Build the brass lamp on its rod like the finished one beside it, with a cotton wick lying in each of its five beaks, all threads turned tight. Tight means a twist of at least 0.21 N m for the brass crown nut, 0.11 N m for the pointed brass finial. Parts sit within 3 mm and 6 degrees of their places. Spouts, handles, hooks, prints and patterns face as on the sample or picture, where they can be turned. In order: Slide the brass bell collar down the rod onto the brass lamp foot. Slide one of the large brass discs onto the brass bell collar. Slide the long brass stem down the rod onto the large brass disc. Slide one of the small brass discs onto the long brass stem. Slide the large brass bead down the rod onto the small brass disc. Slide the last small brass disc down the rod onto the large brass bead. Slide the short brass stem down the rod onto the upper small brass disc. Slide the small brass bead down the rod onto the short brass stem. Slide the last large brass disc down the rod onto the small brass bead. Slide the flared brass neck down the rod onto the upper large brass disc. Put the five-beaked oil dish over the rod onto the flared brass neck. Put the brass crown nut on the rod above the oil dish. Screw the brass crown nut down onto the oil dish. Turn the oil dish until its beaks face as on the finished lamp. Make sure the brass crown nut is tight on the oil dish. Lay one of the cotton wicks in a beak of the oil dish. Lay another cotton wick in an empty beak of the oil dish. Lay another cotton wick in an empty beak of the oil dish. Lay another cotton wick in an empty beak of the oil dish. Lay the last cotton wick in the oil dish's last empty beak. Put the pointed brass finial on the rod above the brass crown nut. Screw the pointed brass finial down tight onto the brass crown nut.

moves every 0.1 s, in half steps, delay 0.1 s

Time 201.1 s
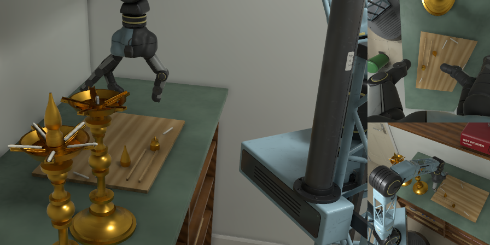C525 R473624562500600500401500513067t500446676i530625657m500535663r470625657e559486531

R523578572500506500500t500511491m500497498
R523580570501506501500t500511486
R524580568501506501500t500511485m500498499
R523580570503506500500t500508492m500498499
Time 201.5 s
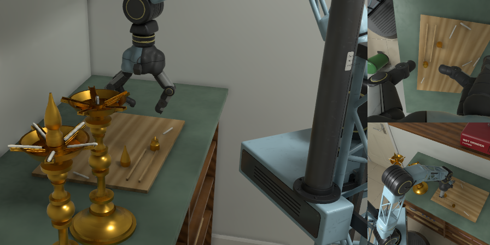C525 R478641578500600499401500517050t500459666i530625657m500533660r470625657e551492542

R520576567503506500500t500503502i500497503m500492497r500497503
R519570560501504501500t500495505i500500501m500499500r500501500
R516558548501504501500t500498498m500501501
R514546540t500502495i500501499r500501499
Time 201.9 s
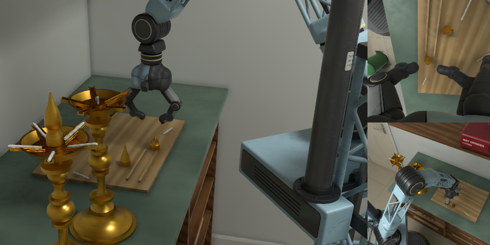C525 R482657591500600500402500521043t500463663i530624657m500528659r470624657e545500553

R508532528500502500500t500502497m500498499r500499501
R507518518500502500500t500505499i500497503m500490496r500494505
R504508510t500502499i500502498m500501500r500500499
R500504503r500501499
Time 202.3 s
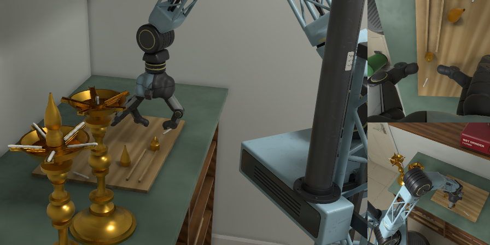C525 R484663596500600499402501522039t500465659i530622659m500527659r470623658e543503557

R500502500i500503497
hold
hold
hold
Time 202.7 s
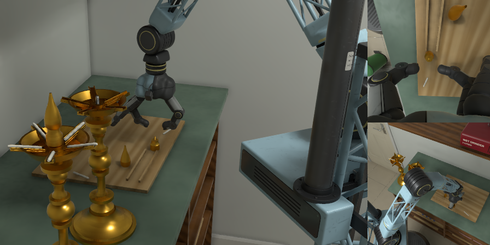C525 R484664597500600500402500522041t500466658i530624657m500531660r470625657e543503557

R500502500
R500510500
R500522500
R499540499
